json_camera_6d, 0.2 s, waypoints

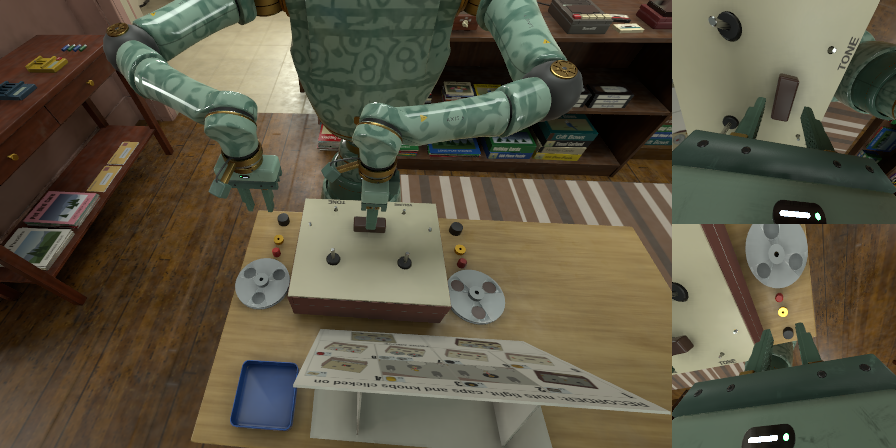R -162 -41 657, 2 60 80, -100 -5 7, 32. L 75 -23 663, 2 60 80, 8 -80 60, 50. Base. Camera 671, -3 -60 -80
{"right": {"position": [-0.162, -0.041, 0.657], "rotation": [-0.080, 0.796, -0.600, -0.997, -0.049, 0.067], "gripper": 0.032}, "left": {"position": [0.075, -0.023, 0.663], "rotation": [-0.997, -0.053, 0.064, 0.081, -0.796, 0.600], "gripper": 0.050}, "base": [0.000, 0.000, 0.000]}

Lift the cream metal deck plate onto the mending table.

{"right": {"position": [-0.161, -0.041, 0.658], "rotation": [-0.076, 0.795, -0.602, -0.997, -0.047, 0.064], "gripper": 0.032}, "left": {"position": [0.076, -0.007, 0.684], "rotation": [-0.997, -0.044, 0.061, 0.072, -0.797, 0.600], "gripper": 0.050}, "base": [0.000, 0.000, 0.000]}
